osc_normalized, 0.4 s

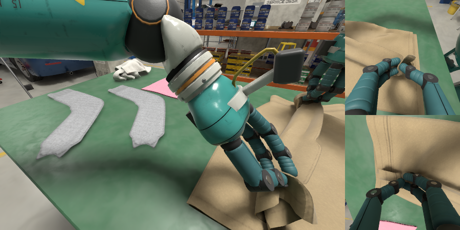R 530 -385 887, 5 1 -100, -94 35 -4, 0, tips 0 -3 143, 12 10 145, -12 6 146. L 292 -132 891, -36 -66 -66, -88 48 -1, 0, tips 0 2 142, 12 -12 146, -12 -15 146. Base. Head 0 34. Camera 196 0 1050, 83 0 -56, 0 -100 0

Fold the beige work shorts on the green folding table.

[-0.052, -0.105, -0.002, 0.000, 0.000, 0.000, 1.00, 0.000, 0.000, 0.000, 0.000, 0.000, 0.000, 0.000, 0.000, 0.000, -0.056, -0.099, -0.003, 0.000, 0.000, 0.000, 1.00, 0.000, 0.000, 0.000, 0.000, 0.000, 0.000, 0.000, 0.000, 0.000, 0.058, 0.107, 0.000, 0.000, 0.000]
